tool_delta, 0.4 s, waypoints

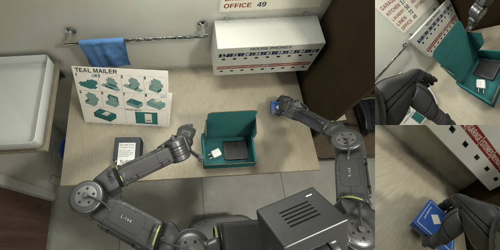R 445 1218 605, 0 100 2, 11 -2 99, 63, tips 13 2 105, 17 80 107, 3 76 105, -11 76 102, -23 88 85. L 3 1001 353, 0 100 0, -28 0 -96, 81, tips 13 11 103, 18 -88 105, 3 -89 106, -10 -90 102, -24 -88 86. Base. Camera 2052, -1 92 39, 100 1 0

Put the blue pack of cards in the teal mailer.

R511427411500500498484t498517499i500497501m500492499r500496500l500502499 L500501500t500500500i500498500l500500500 B500500500
